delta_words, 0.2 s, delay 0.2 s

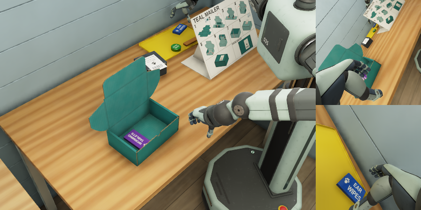R 124 934 1633, 0 100 -2, -86 1 51, 81, tips 12 -15 101, 18 93 102, 3 94 103, -11 94 100. L 149 812 719, -1 100 4, 46 4 -89, 55, tips 12 -6 104, 18 -73 105, 3 -73 105, -10 -73 102. Base. Camera 1010, 0 70 71, 100 0 0

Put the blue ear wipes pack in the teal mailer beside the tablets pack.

R right 1 down 41 tipaway 0 close 5t501512504i500489503m500488502r500488502 L right 0 open 1t500500500i500500500m500500500r500500500 B500500500
